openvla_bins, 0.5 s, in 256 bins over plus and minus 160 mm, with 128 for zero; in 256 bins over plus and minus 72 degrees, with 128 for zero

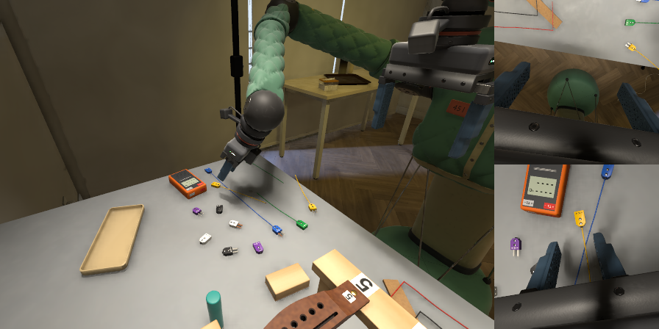R -53 18 668, -43 65 63, 45 -45 77, 42. L 251 -48 372, 2 87 50, -46 -43 77, 110. Camera 417, -2 -87 -50

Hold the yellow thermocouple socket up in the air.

127 129 129 128 128 128 97 127 128 128 128 128 128 255
